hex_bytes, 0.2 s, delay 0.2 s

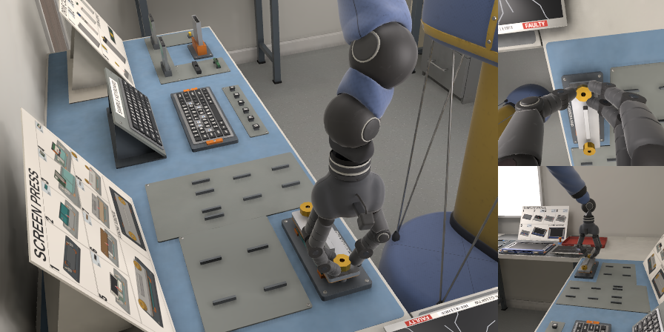R 116 644 645, 0 100 0, -99 0 -12, 17, tips 0 -19 175, 15 21 178, -15 21 177. Camera 703, -4 57 82, 100 7 0

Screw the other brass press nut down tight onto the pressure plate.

8138027F77F8818D6EFBE8007E481480082180980080E807
